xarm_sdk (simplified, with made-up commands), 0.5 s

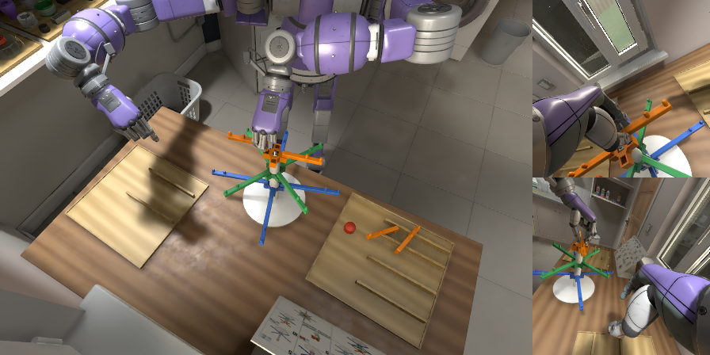R 479 -384 317, -11 24 -97, 68 73 10, 29, tips 15 16 125, 15 77 125, 6 43 74, -10 40 66. L 466 -94 307, 2 -2 -100, -99 12 -2, 7, tips 16 -35 124, 24 -57 126, 7 -57 125, -10 -43 56. Base. Camera 930 -16 918, -51 -8 -86, -14 99 -1
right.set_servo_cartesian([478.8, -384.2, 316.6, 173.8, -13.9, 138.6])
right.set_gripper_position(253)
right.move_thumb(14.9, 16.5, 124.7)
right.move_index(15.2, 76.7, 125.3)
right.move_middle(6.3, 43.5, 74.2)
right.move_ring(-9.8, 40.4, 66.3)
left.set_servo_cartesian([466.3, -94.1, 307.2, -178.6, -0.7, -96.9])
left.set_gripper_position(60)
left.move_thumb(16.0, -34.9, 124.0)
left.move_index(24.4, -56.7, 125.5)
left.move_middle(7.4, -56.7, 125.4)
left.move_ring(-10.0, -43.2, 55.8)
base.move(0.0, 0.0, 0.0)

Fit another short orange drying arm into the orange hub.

right.set_servo_cartesian([478.7, -384.3, 316.3, 173.8, -13.9, 138.6])
right.set_gripper_position(254)
right.move_thumb(15.1, 16.3, 124.7)
right.move_index(14.9, 77.5, 125.5)
right.move_middle(6.2, 44.3, 74.3)
right.move_ring(-9.8, 40.4, 66.7)
left.set_servo_cartesian([467.1, -92.2, 305.1, -178.0, -1.1, -97.3])
left.set_gripper_position(0)
left.move_thumb(19.4, -60.8, 113.0)
left.move_index(21.4, -43.9, 120.5)
left.move_middle(5.7, -44.6, 119.3)
left.move_ring(-10.0, -43.3, 55.8)
